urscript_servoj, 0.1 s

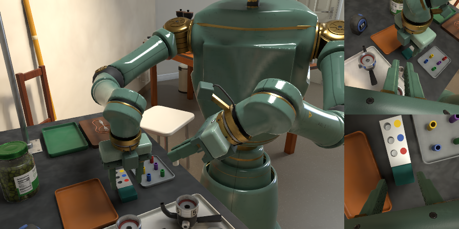R joints 79 30 -66 81 118 -137 51, 562 -218 54, -13 -14 -98, -71 70 0, 53. L joints 72 5 -39 72 108 -95 162, 599 -72 183, -2 -80 -59, -100 3 0, 11. Torso joints 220. Camera 1059 94 473, -86 -33 -39, -35 94 0
servoj([1.3723, 0.5199, -1.1578, 1.4065, 2.0648, -2.3885, 0.8929]) # right
rq_move(132) # right
servoj([1.2516, 0.0849, -0.6772, 1.2491, 1.8884, -1.6597, 2.8236]) # left
rq_move(229) # left
set_torso([0.220])

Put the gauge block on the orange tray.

servoj([1.3439, 0.5294, -1.1513, 1.4215, 2.0338, -2.3679, 0.8795]) # right
servoj([1.2522, 0.0848, -0.6772, 1.2479, 1.8888, -1.6595, 2.8233]) # left
rq_move(255) # left
